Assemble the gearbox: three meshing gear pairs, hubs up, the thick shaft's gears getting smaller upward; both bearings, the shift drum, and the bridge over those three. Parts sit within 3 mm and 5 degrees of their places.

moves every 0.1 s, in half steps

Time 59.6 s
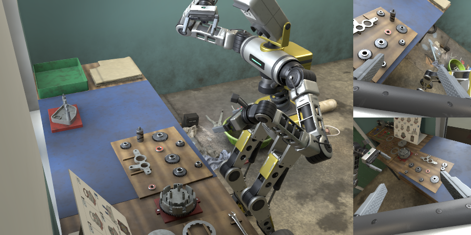C532 R520646645473556421406505535110e510667733 L541701562448557563569484571110e623717537

hold
B500500497
B500500489
B500500477
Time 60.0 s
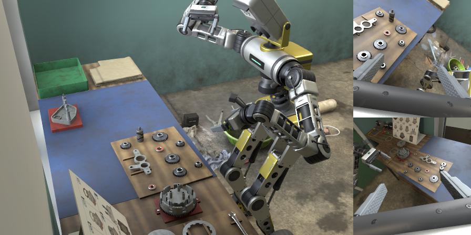C532 R520646647472556422407504537110e511667734 L539701563449557565570484569110e621717536

R499500502 B500500466
L499500502 B500500456
B500500447
L498500501 B500500439
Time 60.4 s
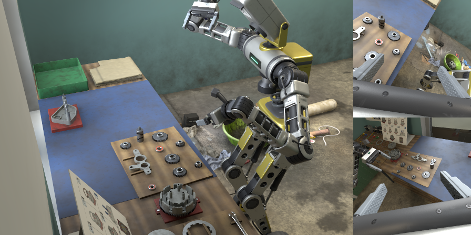C532 R520646660461556427413505550110e522667746 L526701574459557571580484558110e606717536

R499500502 B500500432
B500500427
B500500424
B500500423
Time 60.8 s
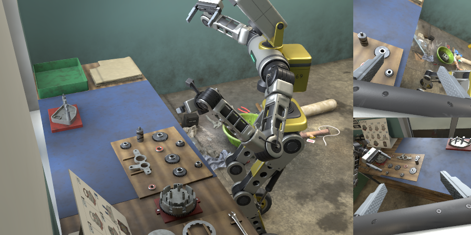C532 R523646681446556437427505568110e543667763 L510701595476557578591484539110e579717540

B500500422
B500500423
B500500427
B500500432
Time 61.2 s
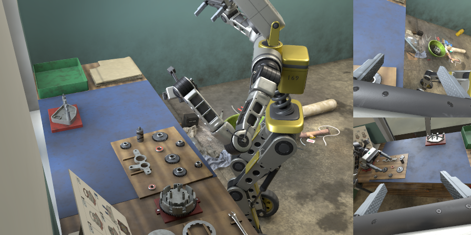C532 R530646700433556451444505583110e570667776 L498701620495557582597484518110e553717550

B500500439
B500500446
B500500455
B500500465
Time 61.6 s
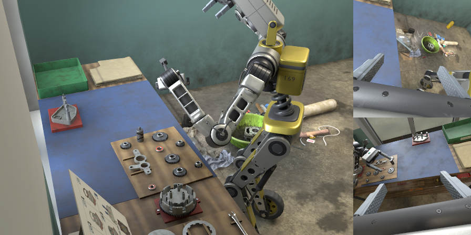C532 R538646712426556462457505590110e590667781 L494701637507557582599484502110e536717561

L501500498 B500500477
R499500498 B500500488
L501500496 B504500496
L501500498 B514500500
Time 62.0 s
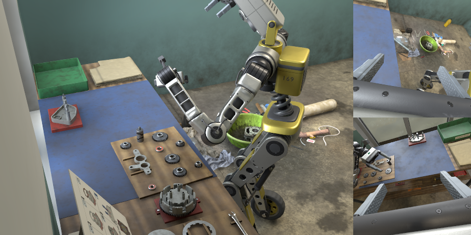C532 R539646714425556465460504592110e595667782 L493701641510557581599484499110e532717565

B529500501
B543500500
B552500500
B557500500
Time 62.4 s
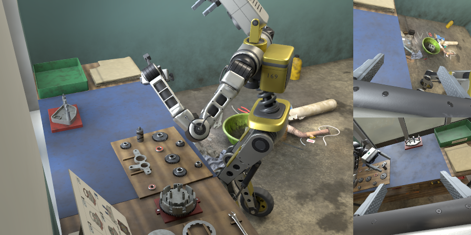C532 R521646722425556465460504592110e580667789 L475701649510557581599484499110e517717571

B557500500
B552500500
B543500500
B531500500
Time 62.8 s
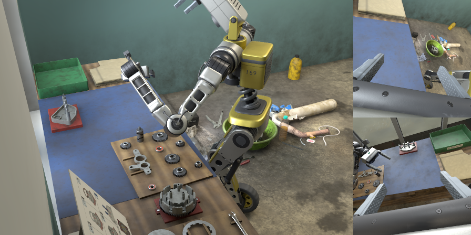C532 R501646731425556465460505592110e559667798 L455701658510557581599484499110e496717580

B516500500
B503500502
B498500506
B498500513
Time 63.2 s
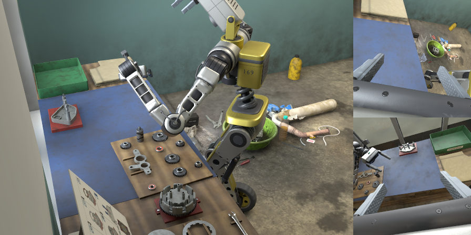C532 R499646731425556464459504591110e554667799 L454701657509557582599484500110e493717581

B500500519
B501500526
R501500498 L501500498 B501500532
B500500538
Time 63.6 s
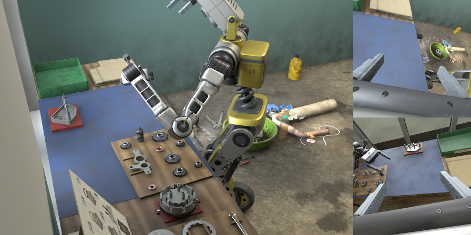C532 R494646724429556458452505587110e545667798 L456701647502557582598484509110e500717576

B500500543
B500500549
R498500499 B501500554
L501500498 B500500559
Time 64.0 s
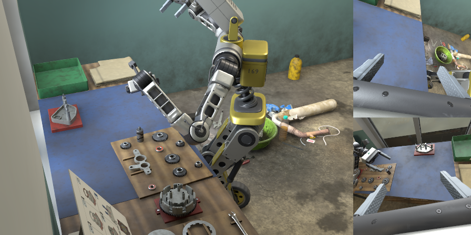C532 R487646712436556447439505579110e527667793 L461701630489557581596484524110e515717567

B500500564
B500500568
B500500571
B500500574
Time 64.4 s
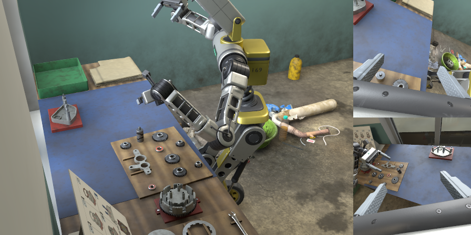C532 R481646694449556435424505564110e504667781 L473701608472557577589484543110e539717558

B500500577
B500500580
B500500582
B500500583
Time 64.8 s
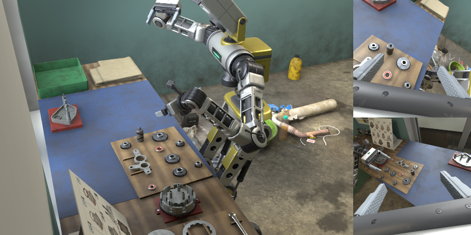C532 R479646672466556424410505544110e480667762 L492701586454557568575484564110e568717554

B500500584
B500500585
B500500585
B500500584
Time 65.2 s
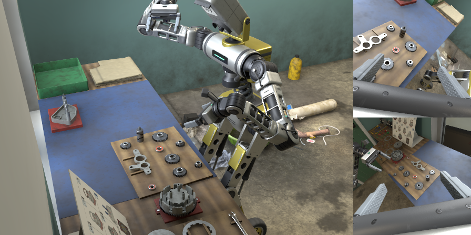C532 R483646649487556418402505519110e461667736 L518701569438557554556484581110e599717557

B500500582
B500500581
B500500579
B500500577
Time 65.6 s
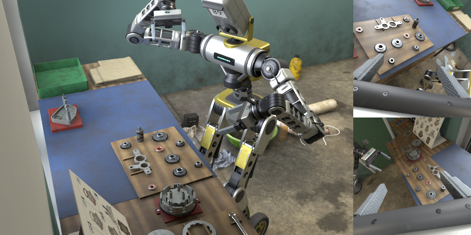C532 R492646628507556417400505495110e449667708 L545701560427557538535484592110e627717568

L500500500 B500500574
B500500570
B500500566
B500500562
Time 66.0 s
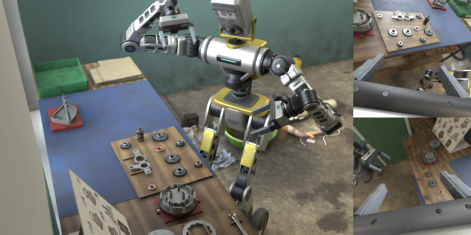C532 R503646613524556421404505474110e444667681 L569701557421557522515484598110e648717582

B500500558
B500500553
B500500547
B500500541
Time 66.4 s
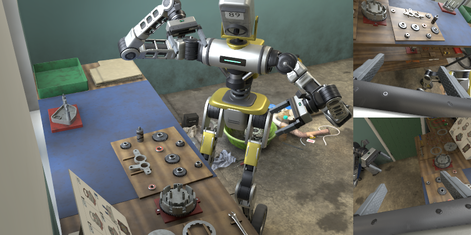C532 R514646603536556425409505459110e445667660 L588701558418557509500484599110e662717596

L498500499 B500500536
B500500530
B500500524
R499500502 B500500518
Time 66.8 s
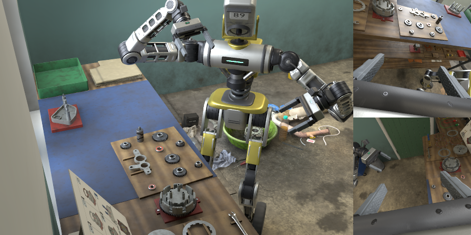C532 R520646599542556429413505452110e447667649 L597701560418557502491484598110e669717605

R498500501 L498500501 B500500511
hold
L498500499
hold
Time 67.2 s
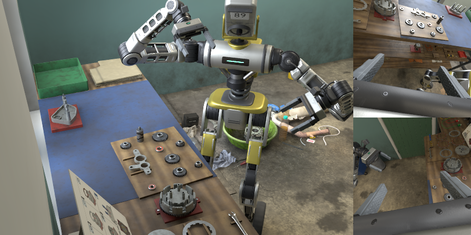C532 R521646598543556429413505451110e447667646 L598701560418557501490484598110e670717607

hold
hold
R494514500504506501460
R484532500506512500460
R471554500513520499460
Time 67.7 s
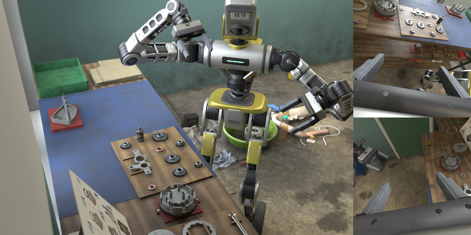C532 R519650598540558429411506455078e446668648 L598701560418557501490484598110e670717607

R462574502516526500467
R458582503519530499500
R456584503519532499500
R455586505520530501500
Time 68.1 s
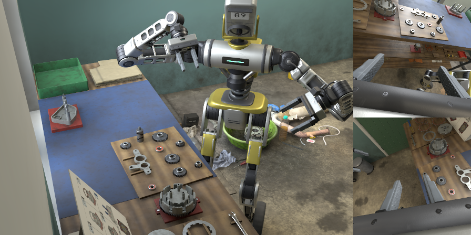C532 R510667599525567430404511476045e443674656 L598701560418557501490484598110e670717607

R455586507520530501500
R455584507519532499500
R455584507519532499500
R456584509520530501500
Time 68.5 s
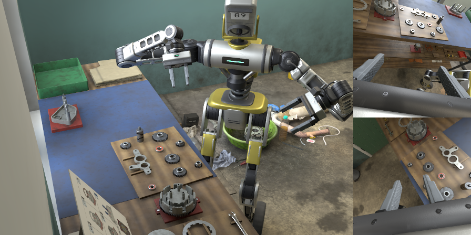C532 R500685600509577436401513501045e440679664 L598701560418557501490484598110e670717607

R458584511520530501500
R457584513519532499500
R457584515519532499500
R457582515520530501500
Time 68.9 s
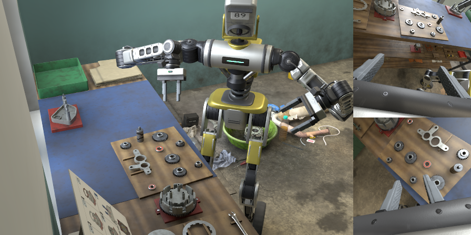C532 R491704603496585448404511526045e439684671 L598701560418557501490484598110e670717607

R459582514520530501500
R461584514519532499500
R462584517519532499500
R467578516518528501500
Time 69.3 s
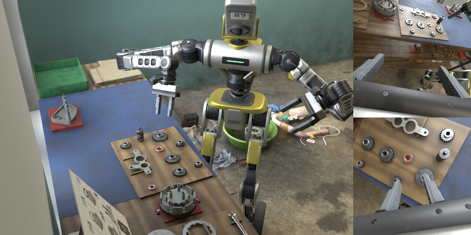C532 R482722606486592464413506549045e439688675 L598701560418557501490484598110e670717607

R473570516516526502500
R482552512512520501500
R492532506506512500500
R498516501
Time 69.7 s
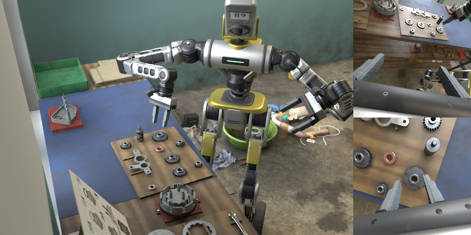C532 R478734608481595475421500562045e440692675 L598701560418557501490484598110e670717607

R500504500
R500500500502500501500
hold
R500500500500500500500
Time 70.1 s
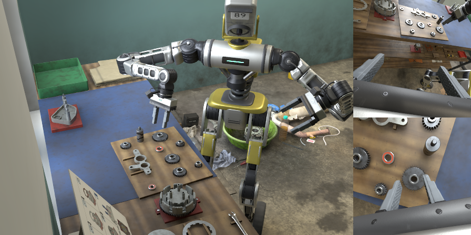C532 R478735608480595476422500562045e440692674 L598701560418557501490484598110e670717607

hold
R500506500
R501518498e497496505
R498534499
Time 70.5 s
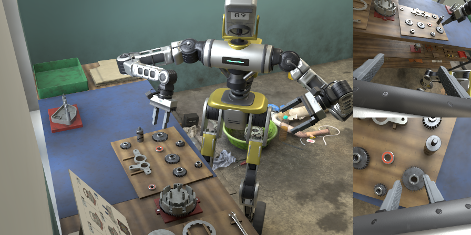C532 R478737608481595475422500562045e440692675 L598701560418557501490484598110e670717607

R498544499
R500544500
R501538498
R500528500
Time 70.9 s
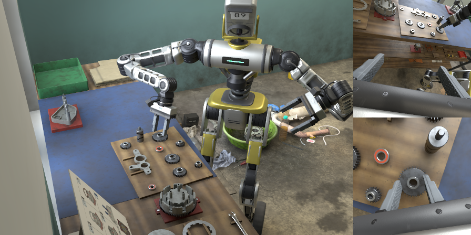C532 R477746608480595475422500562045e440694675 L598701560418557501490484598110e670717607

R500518500
R500508500
hold
hold
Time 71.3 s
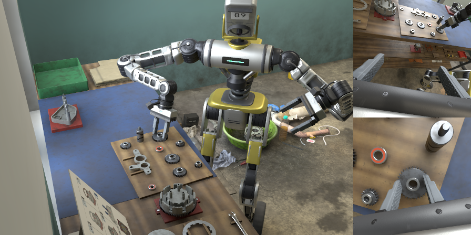C532 R478748608480595475422500562045e440695675 L598701560418557501490484598110e670717607

R500500500500500500460
R500500500500500500460
R500500500500500500460
R500500500498500499490
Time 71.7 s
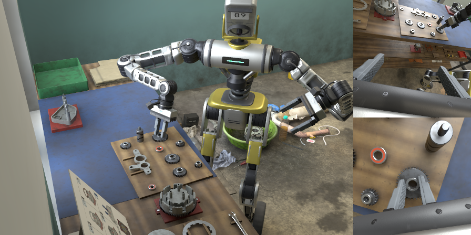C532 R477748608480595475422500562027e440695675 L598701560418557501490484598110e670717607

R500500500498500499490
R500500500500500500490
hold
hold
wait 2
